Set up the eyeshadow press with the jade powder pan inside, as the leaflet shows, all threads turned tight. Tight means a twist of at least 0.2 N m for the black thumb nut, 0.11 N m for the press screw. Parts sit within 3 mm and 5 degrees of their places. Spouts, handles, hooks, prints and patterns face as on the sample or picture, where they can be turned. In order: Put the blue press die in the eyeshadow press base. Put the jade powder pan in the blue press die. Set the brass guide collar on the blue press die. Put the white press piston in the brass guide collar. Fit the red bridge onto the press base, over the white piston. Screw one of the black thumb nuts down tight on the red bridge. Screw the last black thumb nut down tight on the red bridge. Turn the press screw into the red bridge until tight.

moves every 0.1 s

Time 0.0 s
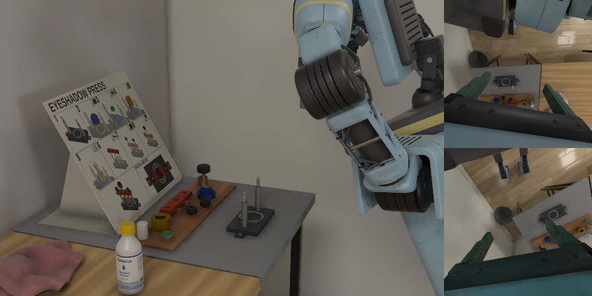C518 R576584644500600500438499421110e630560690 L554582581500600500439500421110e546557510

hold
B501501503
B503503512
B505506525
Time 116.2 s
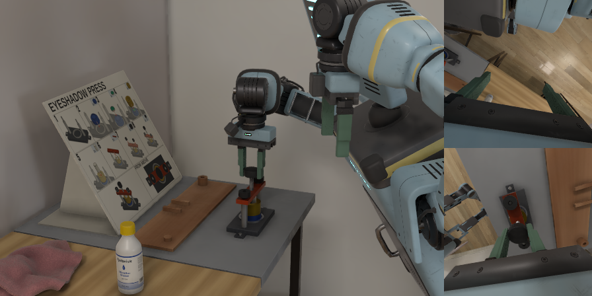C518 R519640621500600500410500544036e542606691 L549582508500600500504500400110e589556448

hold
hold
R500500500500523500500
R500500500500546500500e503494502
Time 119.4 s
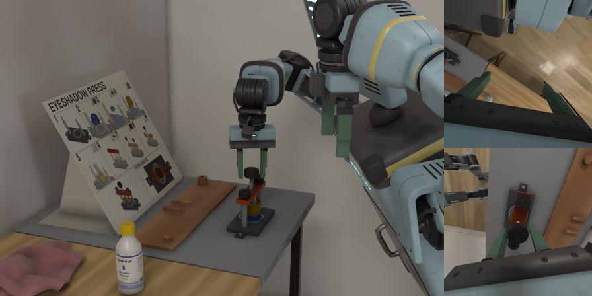C518 R519641621500600500400500499048e550587692 L549582507500600500504500400110e589556447

hold
R500499499500496500500
R500499499500477500500e499500499
R500500500500456500500
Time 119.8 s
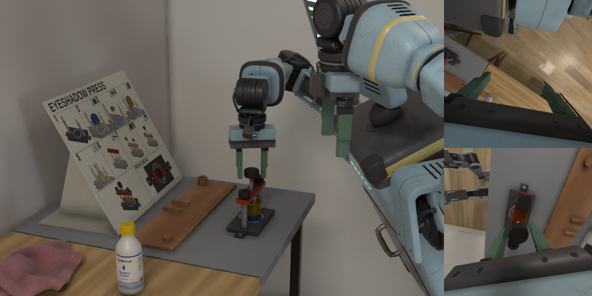C518 R519641621500600500401500485048e550587692 L549582507500600500504500400110e589556448

R500500500500447500500
R500500501500445499500e497506500
R499500500500445500500
R500500500500445500500
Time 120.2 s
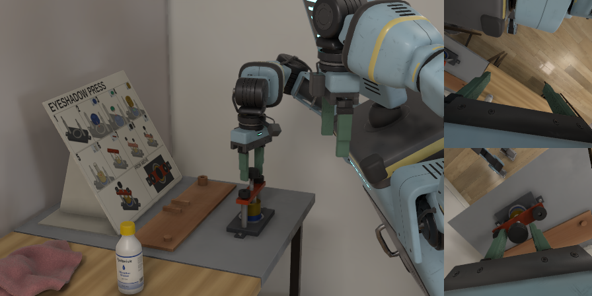C518 R519640621500600500443500418048e548590692 L549582508500600500504500400110e589556448

R500501500500445500500e498505500
R500500500500445500500
R500500500500445500500
R500500500500445500500e497507500
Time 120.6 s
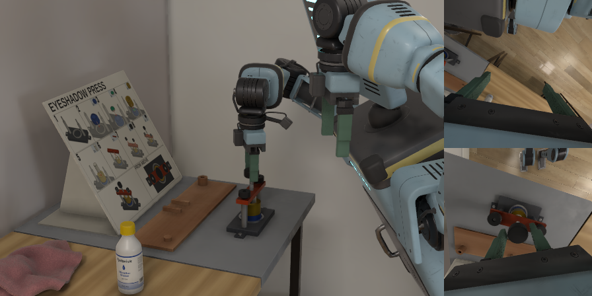C518 R519641621500600500523500403048e547593692 L549582507500600500504500400110e589556448

R500500500500446500500
R500500500500446500500e498503499
R500500500500445500500
R500500500500445500500
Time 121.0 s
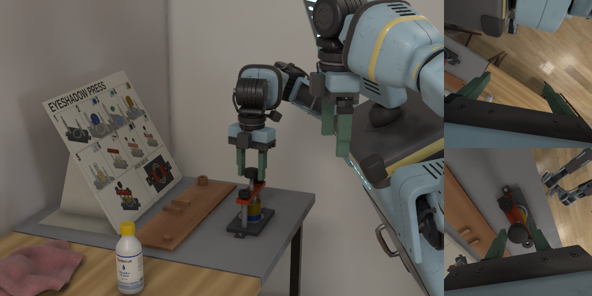C518 R519640621500600500587500451048e546595692 L549582508500600500504500400110e589556448

R500501500500445500500
R500500500500445500500e498504499
R500500500500445500500
R500500500500445500500
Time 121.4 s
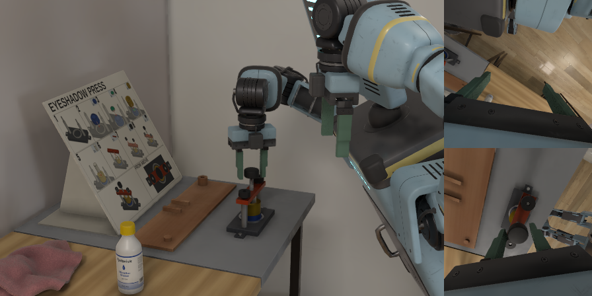C518 R519641621500600500595500532048e545598692 L549582507500600500504500400110e589556448

R500500500500445500500e497505498
R500500500500446500500
R500500500500446500500e498504499
R500500500500445500500
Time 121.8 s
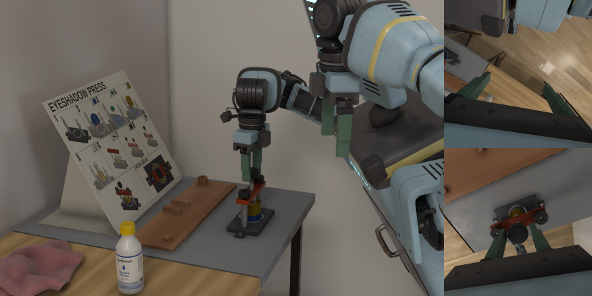C518 R519641621500600500541500591048e544601692 L549582508500600500504500400110e589556448

R500500500500445500500
R500500500500445500500e498504499
R500500500500445500500
R500500500500445500500
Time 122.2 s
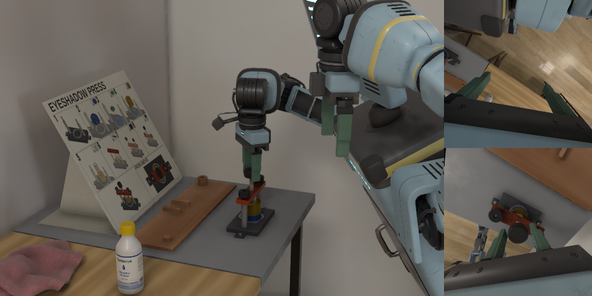C518 R519640621500600500459500591048e543603692 L549582508500600500504500400110e589556448

R500500500500445500500e498505499
R500500500500449500500
R500500500500469500500
R500500500500489500500
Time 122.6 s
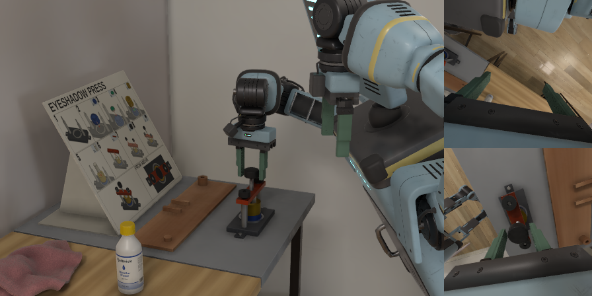C518 R519641621500600500411500545048e542606691 L549582508500600500504500400110e589556448

hold
R500500500500500500485
hold
hold
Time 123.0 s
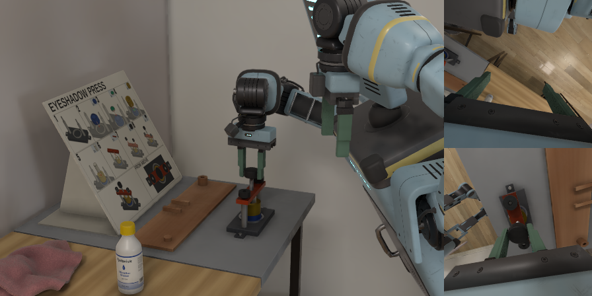C518 R519640621500600500410499543037e542606691 L549582508500600500504500400110e589556448

R500500500500501500494
hold
hold
R500500500500523500500
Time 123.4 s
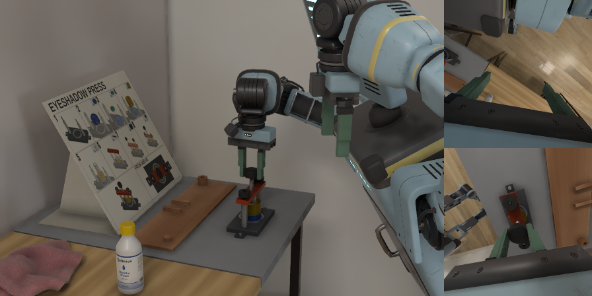C518 R519640621500600500410500544036e542606691 L549582508500600500504500400110e589556448

R500501500500546500500e503494502
R500501500500554500500
R500501500500554500500
R500501500500555500500e502494500
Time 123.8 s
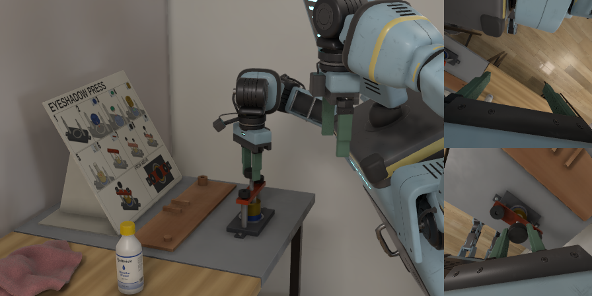C518 R519640621500600500465500594036e543604692 L549582508500600500504500400110e589556447

R500501500500555500500
R500501500500555500500
R500501500500555500500e503493501
R500501500500555500500
